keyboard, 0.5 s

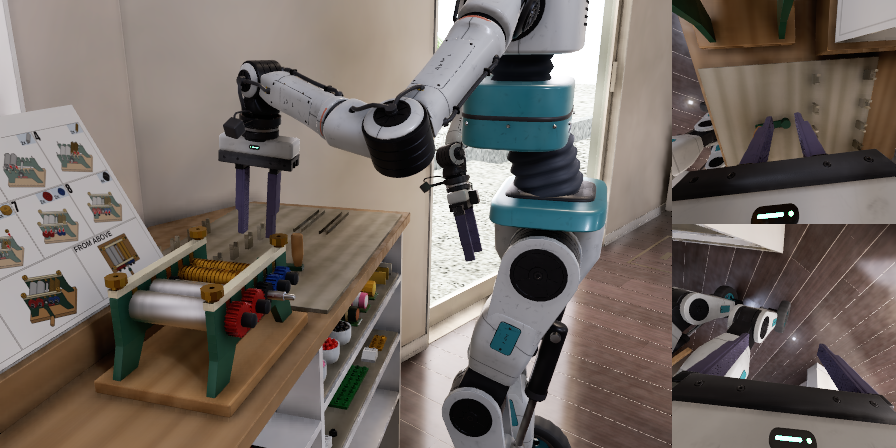R 350 559 1531, 22 94 -25, 34 16 92, 128. L -146 330 1047, -9 99 7, -97 -11 24, 40. Base. Camera 1175, -1 30 95, 100 2 0

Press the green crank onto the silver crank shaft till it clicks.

L> d3 r1 w36 k3 q1 l5
